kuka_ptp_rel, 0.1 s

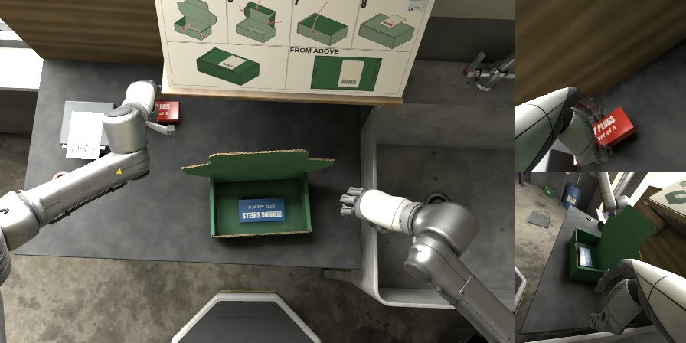R joints 7 54 -28 124 60 -60 -17, 479 -260 116, 0 1 -100, 50 87 0, 40, tips 14 23 134, 25 79 136, 6 79 135, -11 80 131. L joints 53 40 -86 74 24 -42 83, 751 223 41, 2 0 -100, -100 -4 -2, 43, tips 13 -18 134, 25 -76 136, 7 -77 135, -11 -78 131. Torso joints 863. Base. Camera 381 -25 1079, 20 0 -98, 1 -100 1

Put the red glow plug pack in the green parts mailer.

R: GRIP(39.5)
L: PTP_REL {A1 -0.23, A2 0.97, A3 0.26, A4 2.04, A5 -0.54, A6 -1.01, A7 0.49}
L: GRIP(27.9)
